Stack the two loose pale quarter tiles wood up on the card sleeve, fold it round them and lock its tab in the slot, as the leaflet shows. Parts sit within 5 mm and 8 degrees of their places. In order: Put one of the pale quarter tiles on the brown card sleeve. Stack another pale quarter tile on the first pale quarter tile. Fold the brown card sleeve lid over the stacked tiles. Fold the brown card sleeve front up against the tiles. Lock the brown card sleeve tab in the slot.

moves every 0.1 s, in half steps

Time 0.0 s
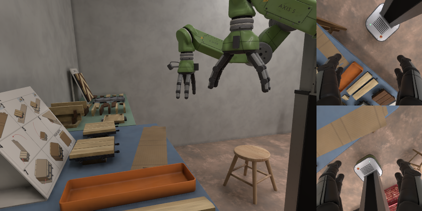C511 R532533473499600499538501592126t518426647i518574647m482574647r482426647e606493466 L558517394500600504581503441126t518574647i518426647m482426647r482574647e626482367

R503500500 L503500500
hold
Re496510501
R500498500
hold
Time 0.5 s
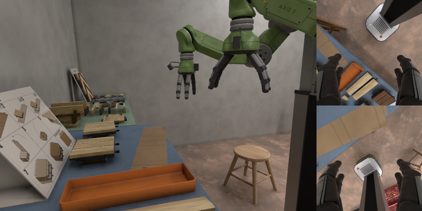C511 R532533473498600499538501592126t518426647i518574647m482574647r482426647e605495466 L558517394500600504581503441126t518574647i518426647m482426647r482574647e626483367

L500498500
hold
hold
hold
B501496500
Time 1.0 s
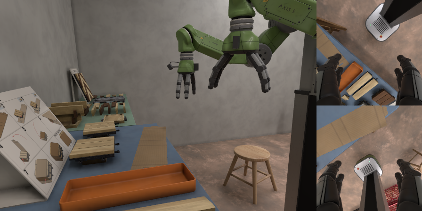C511 R532533473499600499538501592126t518426647i518574647m482574647r482426647e605494466 L558517394500600504581503441126t518574647i518426647m482426647r482574647e626483367

B502487501
B504475503
B506463504
L497498514 B508454505
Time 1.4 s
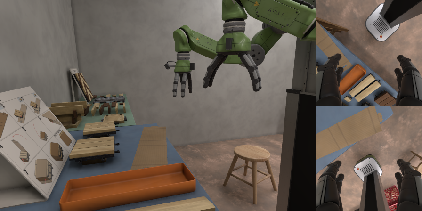C511 R528532483498600500538501593126t518426647i518574647m482574647r482426647e602494475 L555517404499600505581503442126t518574647i518426647m482426647r482574647e623483377

B509449505
B510445505
B510445506
B510447506
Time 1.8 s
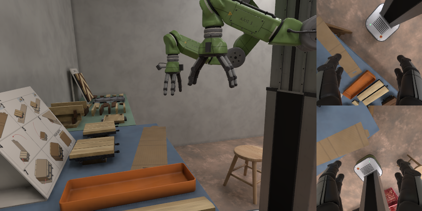C511 R518533506499600499536501593126t518426647i518574647m482574647r482426647e593494497 L546517427500600504582503443126t518574647i518426647m482426647r482574647e616483399

B508453505
B507461504
B505470503
B503481502
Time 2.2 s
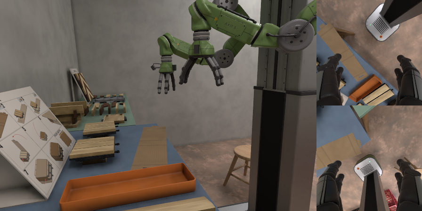C511 R511533520499600499535502594126t518426647i518574647m482574647r482426647e586494514 L541517441500600504583502444126t518574647i518426647m482426647r482574647e610483415

hold
hold
B500500500
Lt500502499i500498499m500498499r500502499
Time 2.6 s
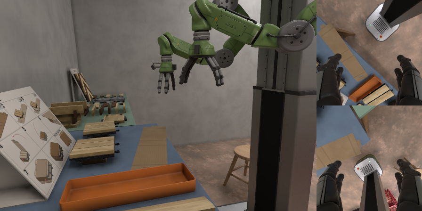C511 R512533519499600499535501594126t518426647i518574647m482574647r482426647e585494515 L541517441499600504583503444126t518574647i518426647m482426647r482574647e610483417

Lt500510495i500490495m500490495r500510495
Lt500519488i500480489m500480489r500520489
Lt500523483i500476484m500476484r500524484
Lt500518485i500481486m500481486r500519486
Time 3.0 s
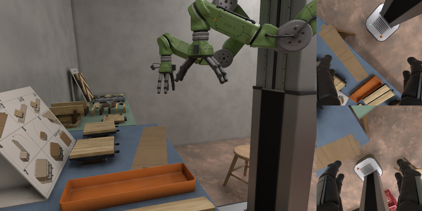C511 R511533520499600499535501594126t518426647i518574647m482574647r482426647e585494515 L541517442500600504583503444126t518592636i518409637m482409637r482591637e609483417

Lt500509491
Li500495496m500495496r500505496
hold
hold
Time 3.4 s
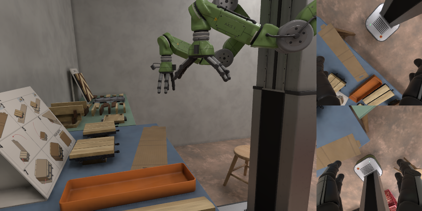C511 R511533520499600499535501594126t518426647i518574647m482574647r482426647e585494515 L541517441499600504583503444126t518600627i518399629m482399629r482602629e609483417

Rt500498499i500503499m500503499r500498499
Rt500490495i500510495m500510495r500490495
Rt500481488i500520489m500520489r500480489
Rt500476482i500524484m500524484r500475484
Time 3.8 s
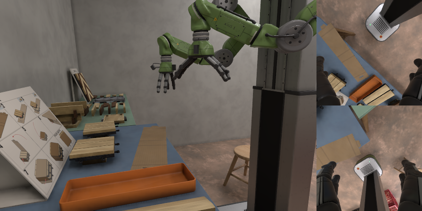C511 R511533520499600499535501594126t518412639i518587640m482587640r482413640e585494515 L541517441499600504583503444126t518600627i518398629m482398629r482602629e609483417

Rt500482485i500520486m500520486r500480486
hold
hold
hold
Rt500501501i500499500m500499500r500500499 L500498500t500499501i500501500m500501500r500499500
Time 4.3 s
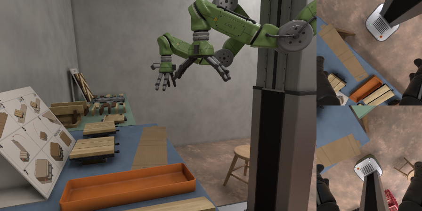C511 R511533520499600499535501594126t518399627i518602629m482602629r482398629e585494515 L541517441499600504583503444126t518600627i518398629m482398629r482602629e609483417

R497498497500506500500t500506505i500493504m500493504r500507504 L489498497499504501500t500494505i500507504m500507504r500493504
R491494494499512501500t500512510i500487508m500487508r500513508 L474496495499508504500i500512507m500512507r500488507
R482490490499520504500t500505503i500494505m500494505r500506505e489496500 L450494488497514509500t500495504i500506503m500506503r500494503
R473488488500526506500t500502502i500499501m500499501r500501501e483492500 L429490484494520511500t500496504i500505504m500505504r500495504
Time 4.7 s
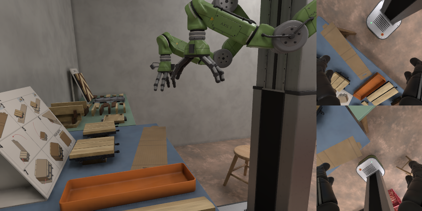C511 R510532519498600499541502591126t518407634i518594634m482594634r482407634e583494515 L536516441498600504580504441126t518595632i518407634m482407634r482593634e605483419

R469486483499532504500t500503502i500497501m500497501r500503501e477494500 L421488484494522511500t500496504i500502502m500502502r500498502
R467486482497536506500i500498500m500498500r500502500e475498500 L423488484494522511500t500496504
R466484483499536507500i500498501m500498501r500502501 L429488484494520511500t500495502i500508504m500508504r500492504
R469484483497534506500t500503501i500492504m500492504r500507504 L433488485494518511500t500499501i500501500m500501500r500499500
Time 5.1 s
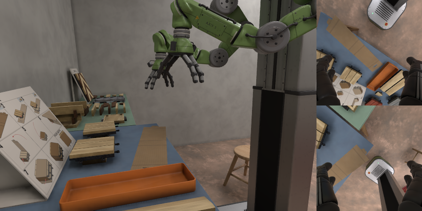C511 R502529516494600499562505578126t518410636i518591635m482591635r482409636e578493515 L519514437491600500569507428126t518590636i518410637m482410637r482590637e593482421

R470484482497534506500t500509504i500480509m500480509r500519509e475498497 L435488484494518511500
R472486483497534506500t500501501i500495503m500495503r500504503e477494497 L435486484493518513500t500501500
R474486486497530506500t500505503i500492504m500492504r500509504e479498499 L433486485493518513500
R477488486497524506500t500495498i500511495m500511495r500490495e479506496 L432486487493518513500e475500503
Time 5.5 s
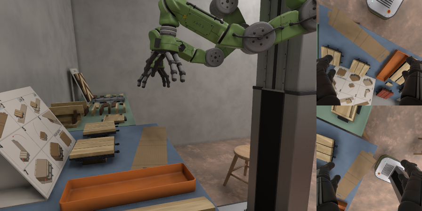C511 R494526512489599500581509557126t518415638i518580641m482580641r482419641e572493515 L502512433482598497557508418126t518589637i518411637m482411637r482589637e582482423

R476486485497526506500 L433484485493516513500
R473484485494530506500 L436484485494516511500
R470484485494534506500 L433484482494518511500
R470484482494534506500 L431482482493518513500
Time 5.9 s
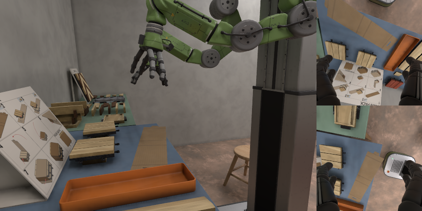C511 R489524509486599499591513540126t518411637i518589637m482589637r482412637e566494514 L489509431475597496546508412126t518589637i518411637m482411637r482589637e572479423

R470484482493532507500 L433482485492516514500
R473486485493530507500 L439484485492514511500
R477486486494526506500 L435482484490516513500
R477486486493526504500 L428478482490518516500
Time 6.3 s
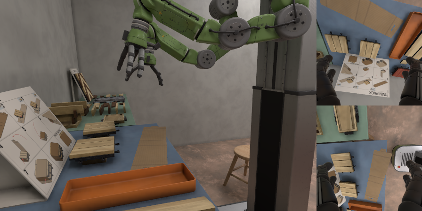C511 R482521505482598499597518517126t518411637i518589637m482589637r482411637e561495513 L473506427468594494535506406126t518589637i518411637m482411637r482589637e563477423

R474484483492528506500 L423476481490518516500
R472482481492532506500 L425478480490518513500
R469482481492534506500 L443482484492514511500
R470484482490532504500 L467488490494508509500
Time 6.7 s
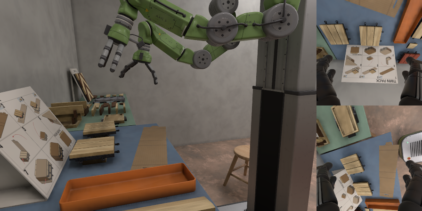C511 R474517501477597498597523490126t518411637i518589637m482589637r482411637e555495511 L455501423458590492521501402126t518589637i518411637m482411637r482589637e553474423

R476484485492528506500 L487492496497504506500
R481486487492524506500
R480484486492526506500
R474482483490530504500 L503498500
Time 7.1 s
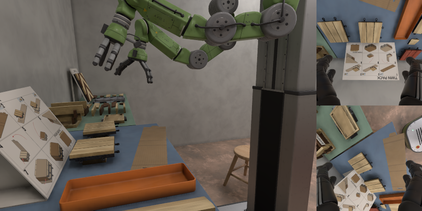C511 R468514498473596497592525468126t518411637i518589637m482589637r482411637e550494510 L453500422456589491519500402126t518589637i518411637m482411637r482589637e553473423

R470482482487532504500
R469484481486532506500
R472484481489530506500
R474482483489528506500
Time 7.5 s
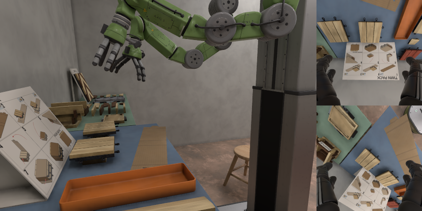C511 R461511494469595495580523445126t518411637i518589637m482589637r482411637e544494508 L453500422456589491519500402126t518589637i518411637m482411637r482589637e553473423

R479484485487526504500
R480484486489524503500
R479484485487526504500
R473482482484530504500
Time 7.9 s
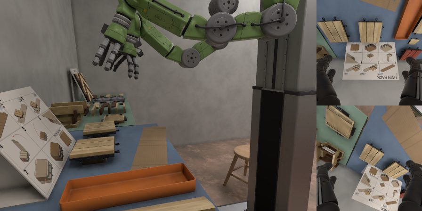C511 R455508491465593493567519428126t518411637i518589637m482589637r482411637e540493507 L453500422455589491519500402126t518589637i518411637m482411637r482589637e553473423

R472482481484530504500
R470480479484530504500
R472480481483532503500
R473480482482532504500
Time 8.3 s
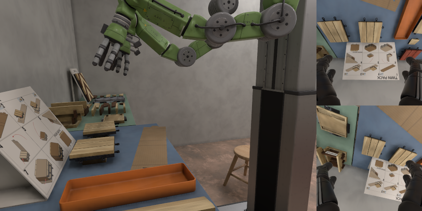C511 R448504486461592491547511412126t518411637i518589637m482589637r482411637e535490505 L453500422455589491519500402126t518589637i518411637m482411637r482589637e553473423

R473480482482530504500
R477482483484526504500
R484486487489520503500
R491490492493512501500
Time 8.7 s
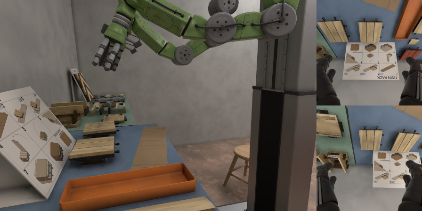C511 R443501483457590489530502405126t518411637i518589637m482589637r482411637e531489504 L453500422455589491519500402126t518589637i518411637m482411637r482589637e553473423

R496494496
hold
hold
hold
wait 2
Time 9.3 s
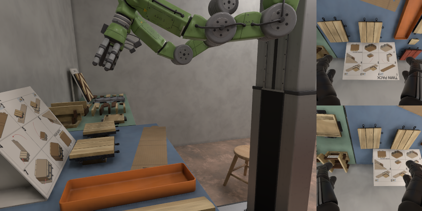C511 R441500482457589488527500404126t518411637i518589637m482589637r482411637e531488503 L453500422455589491519500402126t518589637i518411637m482411637r482589637e553473423

R506496500 L506498500
hold
hold
hold
R503500500 L503500500
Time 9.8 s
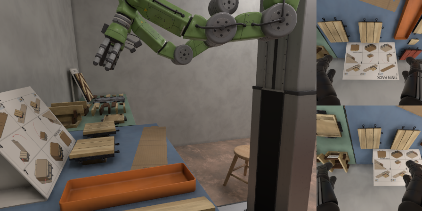C511 R442500482457589488527500404126t518411637i518589637m482589637r482411637e531488503 L454500422455589491519500402126t518589637i518411637m482411637r482589637e553474423

R503508500 L503508500
R503518500e500518500 L503518500e497518500
R503528500e497530500 L503528500e496530499
R503538500e497540500 L501538499e496540499
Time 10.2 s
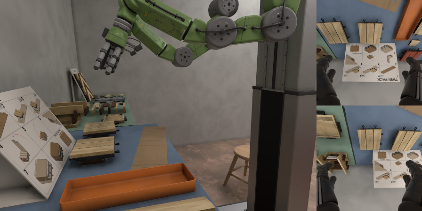C511 R442503482456589488527500404126t518411637i518589637m482589637r482411637e531492503 L454503422455589491519500402126t518589637i518411637m482411637r482589637e553478423

R503544500e499544499 L501544499e496544499
R503554500e503550500 L503552500e499550499
R503552500e503548500 L503552500e499548499
R503544500e500544500 L503546500e499544499
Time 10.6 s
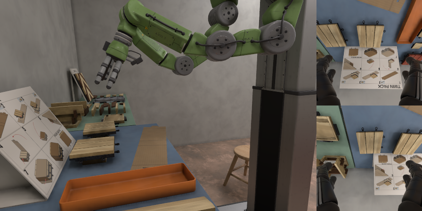C511 R442514482457589488527500404126t518411637i518589637m482589637r482411637e532503504 L453514422455589491519500402126t518589637i518411637m482411637r482589637e553488423

R503542500e499544499 L504544499e497544500
R503542500e499544499 L504544499e497544500
R501542499e499544499 L503544500e497542500
R501542499e499542499 L503542500e497542500
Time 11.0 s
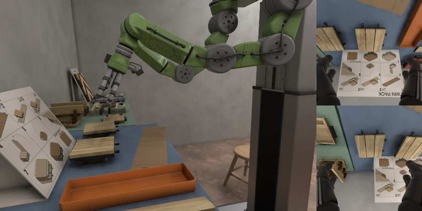C511 R442525482456589488527500404126t518411637i518589637m482589637r482411637e532512504 L453525422455589491519500402126t518589637i518411637m482411637r482589637e553498423

R503538500e499540499 L503538500e496542499
R503538500e497540500 L503538500e496540499
R503540500e499542499 L503540500e497540500
R503540500e499542499 L503540500e497542500
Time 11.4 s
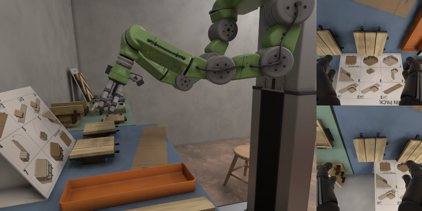C511 R442534482457589488527500404126t518411637i518589637m482589637r482411637e532522504 L454534422455589491519500402126t518589637i518411637m482411637r482589637e553507423

R503538500e499542499 L503540500e496540499
R503542500e499542499 L501542499e497542500
R503542500e499542499 L501542499e497542500
R503542500e499542499 L503540500e497542500
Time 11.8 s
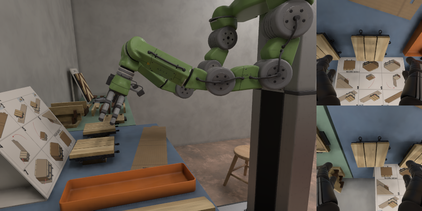C511 R442543482457589488527500404126t518411637i518589637m482589637r482411637e532531504 L453543422455589491519500402126t518589637i518411637m482411637r482589637e553516422

R501540499e497542500 L503540500e497542500
R501538499e497542500 L503540500e497542500
R503534500e496540499 L503536500e496540499
R503528500e496534499 L503528500e494534500
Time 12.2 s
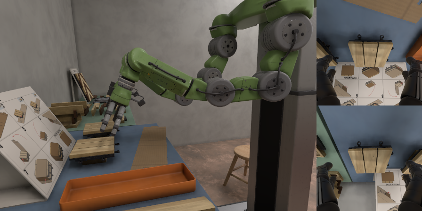C511 R442552482457589488527500404126t518411637i518589637m482589637r482411637e531540503 L454552422455589491519500402126t518589637i518411637m482411637r482589637e553526423

R503518500e496522499 L503516500e494522500
L503506500
hold
hold
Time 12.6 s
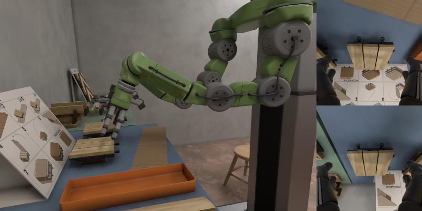C511 R442555482456589488527500404126t518411637i518589637m482589637r482411637e531543503 L454555422455589491519500402126t518589637i518411637m482411637r482589637e553529423

hold
hold
R491504497 L491506497500500497500
R480512492501500496500 L480512492501500496500
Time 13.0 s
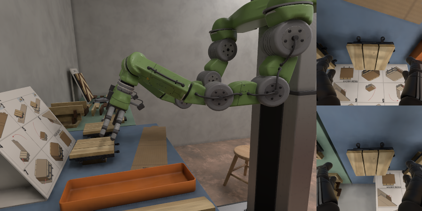C511 R440556482457589488527500404126t518411637i518589637m482589637r482411637e531543503 L452556422457590491519500402126t518589637i518411637m482411637r482589637e552528423

R466522486503500491500 L465522488501500493500
R456530482501500490500 L455530486501500490500
R460532483501500493500 L459532488503500491500
R472532489501500496500 L472532489
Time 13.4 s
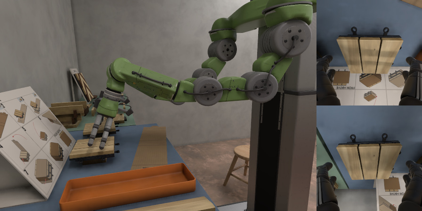C511 R431563479464593490527500404126t518411637i518589637m482589637r482411637e524537501 L443563419463593493519500402126t518589637i518411637m482411637r482589637e543523421

R484530493 L484530493501500499500
R493528496t500503502i500497502m500497502r500502502 L491530497t500497502i500501501m500501501r500499501
R494526497t500505504i500495504m500495504r500505504 L494526497t500494504i500504503m500504503r500496503
R494522497i500495504m500495504 L496522499
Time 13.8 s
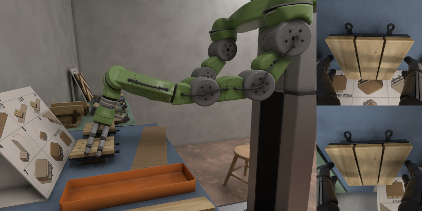C511 R429569478464593490527500404126t518413638i518587638m482587638r482413638e523537501 L441569419464593493519500402126t518587639i518412638m482412638r482588637e540523421

R499512499t500504503i500495504m500495504r500506504 L499514499t500496503i500504503m500504503r500496503
Rt500504503i500493504m500493504r500506504 Lt500497503i500504503m500504503r500496503
Rt500504503i500496502m500493504r500506504 Lt500497502i500504503m500504503r500496503
Rt500504503i500498501m500493504r500506504 Lt500496502i500504503m500504503r500496503
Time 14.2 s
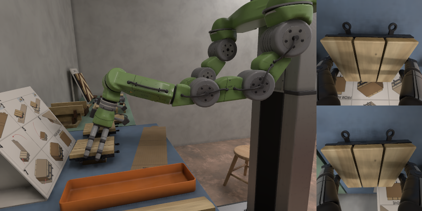C511 R429570478463593490527500404126t518418643i518583642m482579644r482420644e523537501 L440571419463593493519500402126t518582643i518416641m482417642r482583642e540524421

R501500501t500499499m500494503r500507503 Lt500500499i500499500m500505503r500495503
Rt500501500i500498501m500498501r500504502 Li500500499m500505503r500495503
Rt500508502i500487505m500488504r500512504 Lt500502499m500506503r500494503
Rt500515505i500477508m500477507r500524507 Lm500500501r500495503
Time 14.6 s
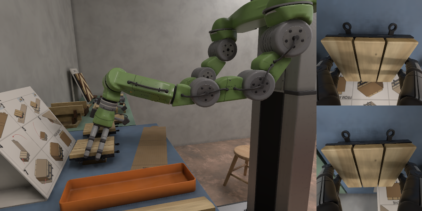C511 R429570478463592490527500404126t518421643i518581642m482578644r482423645e523537501 L440570419463593493519500402126t518582642i518417640m482421644r482578644e540524421

Rt500519506i500469509m500468508r500533508 Lt500495502i500510505m500510503r500491503
Rt500516506m500468508r500533508 Lt500488505i500521508m500521506r500480506
Ri500474508r500533507 Lt500482506i500529510m500531508r500470507
Rr500532507
R503496500m500470507 L501494499r500470507
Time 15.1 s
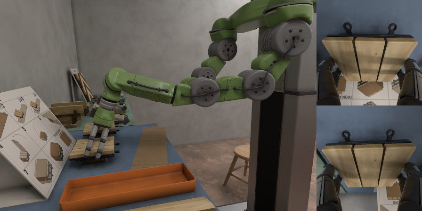C511 R429570478463593490526500404126t518422644i518578643m482577645r482424645e523537501 L440570419463593493519500402126t518577644i518422643m482424645r482577645e540524421

R503488500 L501488499m500529507
R501478499 L501478499r500471507
R503470500 L503472500
R504472501 L504472501
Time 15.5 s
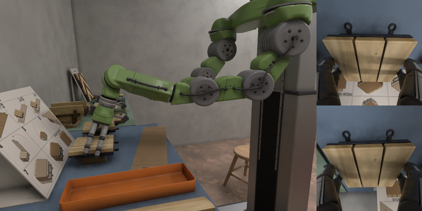C511 R429567478464593490527500404126t518422644i518578643m482577645r482424645e522536501 L440567418464593493519500402126t518577644i518422643m482424645r482577645e540523421

R504478501 L504476501
hold
hold
R501498499
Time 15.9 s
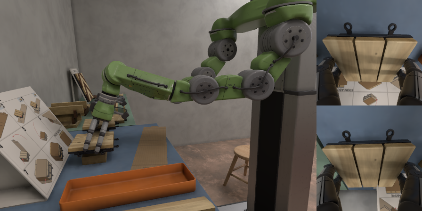C511 R429565478463593490527500404126t518422644i518578643m482577645r482424645e522535501 L440565419463593493519500402126t518577644i518422643m482424645r482577645e539522421

L503496500
Li500524507r500470507
hold
Rt500515505i500475508m500469508
L504496499
hold
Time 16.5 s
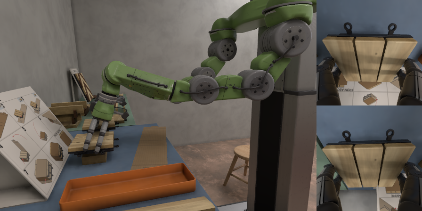C511 R429565478464593490527500404126t518423644i518579643m482577645r482424645e522535500 L440565419463593493519500402126t518577643i518422643m482424645r482577645e539522421

L503496500
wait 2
Li500523507 B496500500
B484501500
B468502500
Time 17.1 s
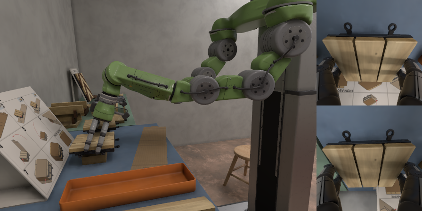C511 R429565478464593490527500404126t518423644i518579643m482577645r482424645e524535501 L441565419464593493519500402126t518577643i518422643m482424645r482577645e542522421

B455503500
B449504500
Rt500514505m500468508r500533508 B450504500
B458503500
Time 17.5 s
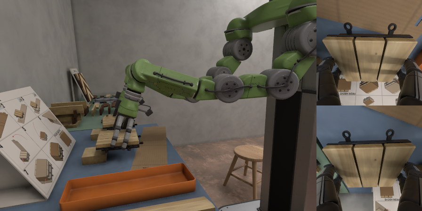C511 R453563481463592490527500404126t518423644i518579643m482577645r482424645e545536504 L465563422463593493519500402126t518577643i518422643m482424645r482577645e563522424

Li500522507r500469508 B472502500
B488501500
L493504499
hold
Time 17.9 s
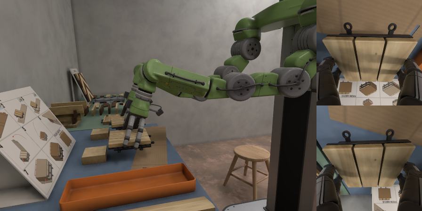C511 R459565482464593490527500404126t518422644i518578643m482577645r482424646e552535504 L471564423463593493519500402126t518577644i518422643m482424645r482577645e570521425

hold
hold
hold
hold
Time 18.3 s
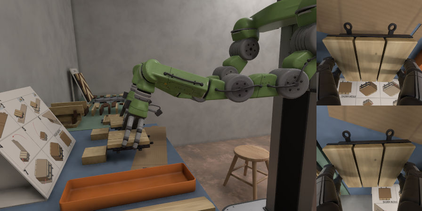C511 R459564482463592490527500404126t518422644i518578643m482577645r482424646e552535505 L471564423463593493519500402126t518577644i518422643m482424645r482577645e570522425

hold
Rt500514504i500476507m500467507r500533507
hold
R506496500 L506496500i500521506m500530507r500468507
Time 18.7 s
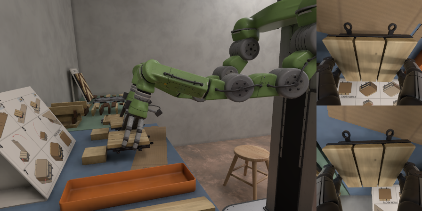C511 R459565482464593490527500404126t518422644i518578643m482577645r482424645e552535505 L471565423464593493519500402126t518577644i518422643m482424645r482577645e570522425

R517494503500504500500 L516494501500504500500
R527494507500506500500 L527494504500512500500
R538494509500510500500 L545498508500520500500
R551494511500516500500 L560504511500526500500
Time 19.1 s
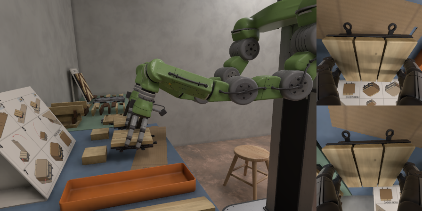C511 R464564483463593491522500402126t518422643i518578643m482576645r482423645e556539505 L476564424463593496511500401126t518577644i518422643m482423645r482576645e575525424

R557494511500518500500 L567518509500524500500
R552494512500516500500 L562532505500518500500
R543496511501512499500 L545536502500510500500
R530498507501508499500 L524526501
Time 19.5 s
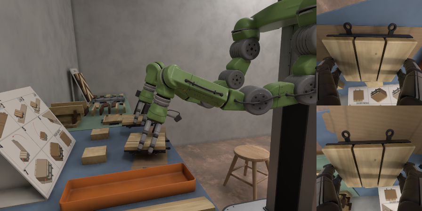C511 R474564485462592495512499401126t518422643i518578643m482576645r482423645e563545505 L487569425462593501497500400126t518577644i518422643m482423645r482576645e586534423

R514498503500506500500i500478507m500467508r500535508 L510514501
hold
hold
hold
